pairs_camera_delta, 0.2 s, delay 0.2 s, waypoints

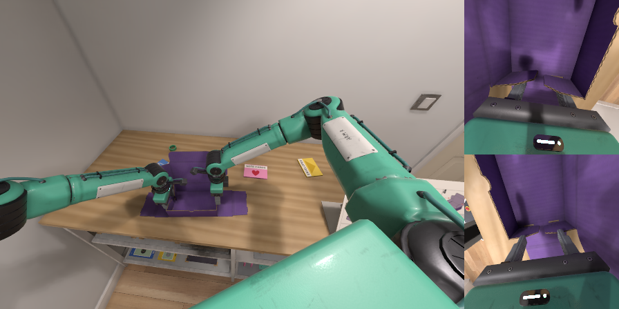R -61 177 782, -1 71 71, -1 -71 71, 66. L -283 215 811, 0 67 74, -5 74 -67, 60. Base. Head -23 45. Camera 750, 0 -71 -70

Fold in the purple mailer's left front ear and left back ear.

R: position x=+2 y=+16 z=+15 rotation rx=-1.2 ry=+0.4 rz=-0.4 grip=+4 | L: position x=+25 y=-2 z=+1 rotation rx=+0.4 ry=-1.4 rz=-1.4 | base forward=+0 left=+0 turn_left=+0.0 | head pan=+0.1 tilt=+0.0
